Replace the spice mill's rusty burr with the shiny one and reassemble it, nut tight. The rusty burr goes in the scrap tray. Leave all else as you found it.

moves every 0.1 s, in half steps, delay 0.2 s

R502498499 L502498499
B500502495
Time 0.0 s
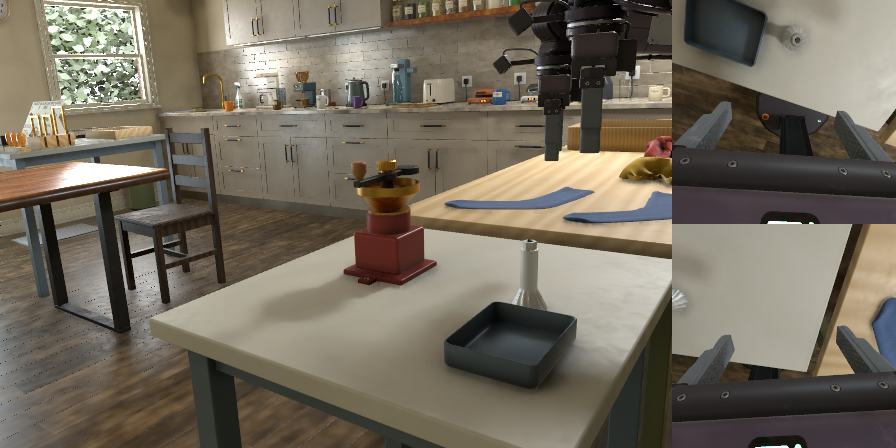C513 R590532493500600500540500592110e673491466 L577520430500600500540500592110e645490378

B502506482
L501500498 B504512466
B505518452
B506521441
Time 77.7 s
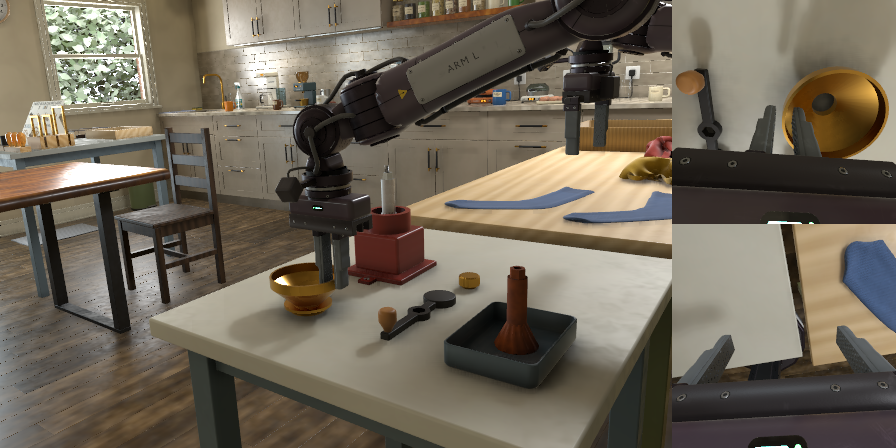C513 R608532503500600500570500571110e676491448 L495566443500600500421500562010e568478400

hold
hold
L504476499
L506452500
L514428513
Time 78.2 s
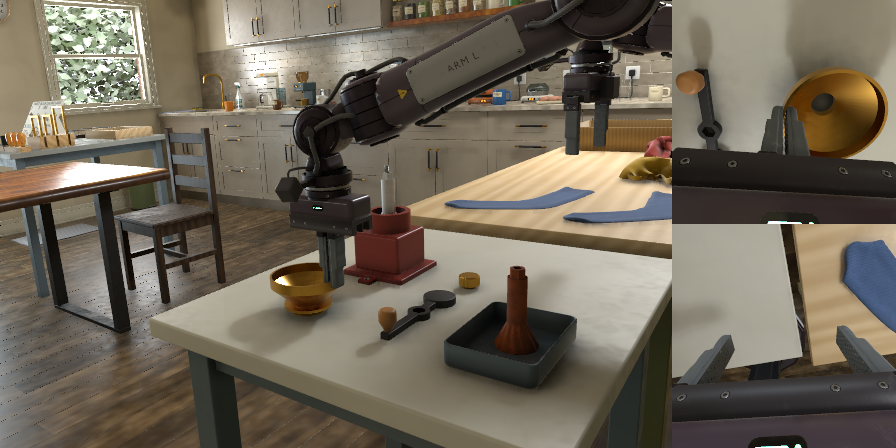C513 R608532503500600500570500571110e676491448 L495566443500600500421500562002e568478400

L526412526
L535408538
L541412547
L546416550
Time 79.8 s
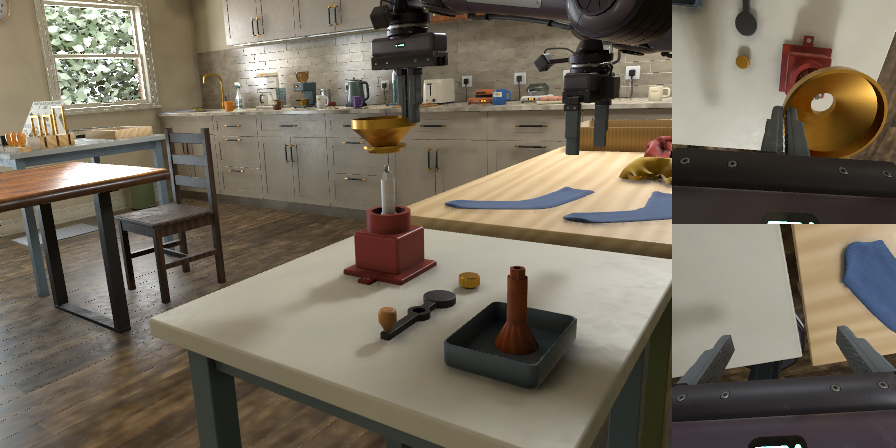C513 R608532504500600500570500571110e676491448 L529514483500600500421500562002e576478409

hold
hold
hold
L500516500501500502500
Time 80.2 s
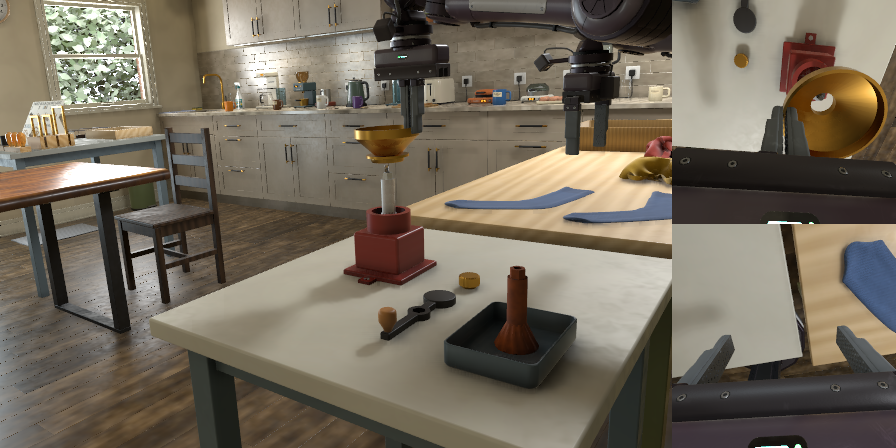C513 R608532503500600500570500571110e676491448 L529518483500600500421500562002e578478409

L498534501
L499548498
L501556498
L501560498
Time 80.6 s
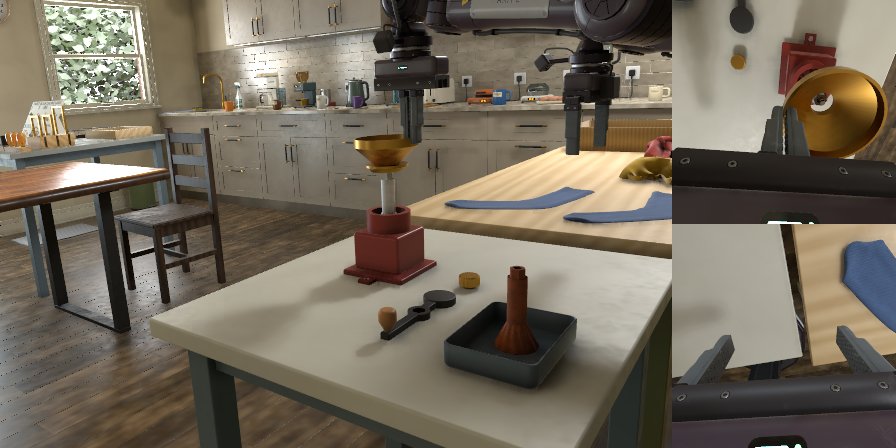C513 R608532504500600500570500571110e676491448 L529523483500600500421500562002e579479409

L501556498
L501542498
L501528498
L501520498
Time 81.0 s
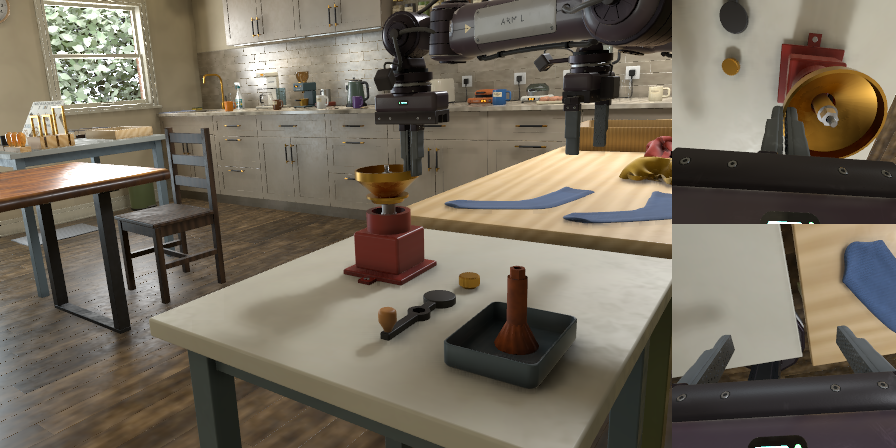C513 R608532504500600500570500571110e676491448 L529536483500600500421500562002e581479410

L501516498
L501508498
hold
hold
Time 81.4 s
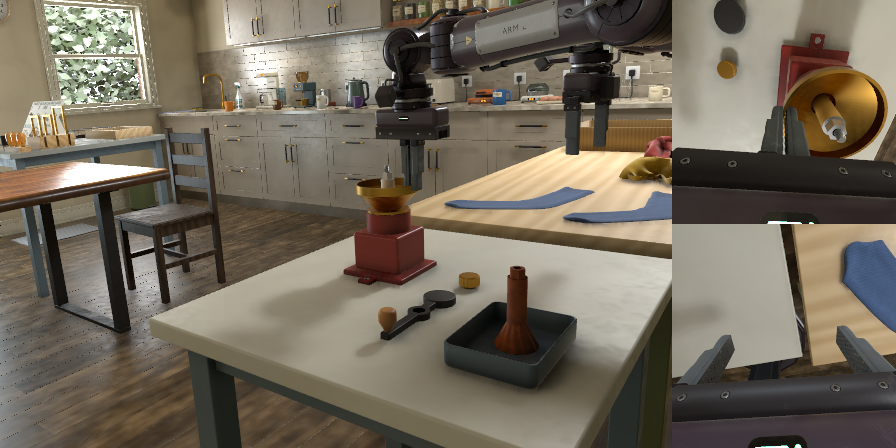C513 R608532504500600500570500571110e676491448 L529541483500600500421500562002e582479410

hold
L502498499500500500522
hold
hold
L501498498
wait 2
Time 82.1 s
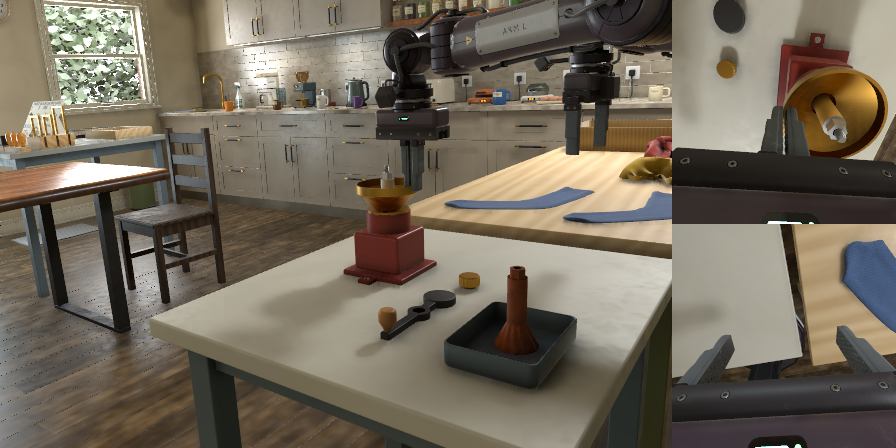C513 R608532503500600500570500571110e676491448 L529541483500600500421500561002e582479411

hold
hold
L501496498
L501478498
L501458498500500500526
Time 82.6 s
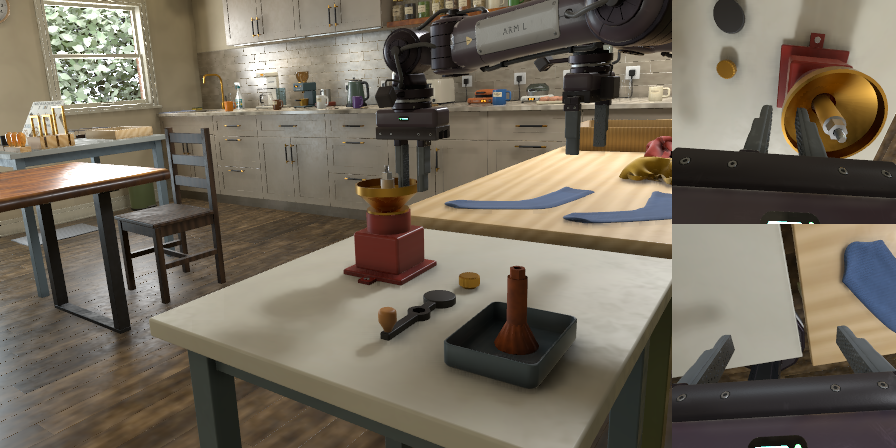C513 R608532504500600500570500571110e676491448 L529541483500600500421500562024e582479411

L501446498
L501446496
L500462484
L497484466
